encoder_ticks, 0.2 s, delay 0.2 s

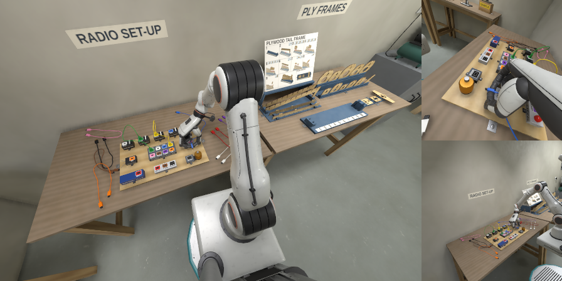R joints -1 32 104 14 82 -134, 482 133 13, -31 -4 -95, -10 99 -1, 0, tips 27 54 155, 26 78 155, 9 64 89, -14 61 79, -31 59 72. Torso joints 508. Base. Camera 12 139 715, 57 -14 -81, -25 -97 0
2035,2415,3233,2211,2985,520,0,27,54,155,26,78,155,9,64,89,-14,61,79,-31,59,72,508,0,0,2048

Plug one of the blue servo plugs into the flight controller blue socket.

2034,2420,3231,2213,2981,519,0,26,58,153,27,73,152,9,64,89,-14,61,79,-30,59,73,508,0,0,2048
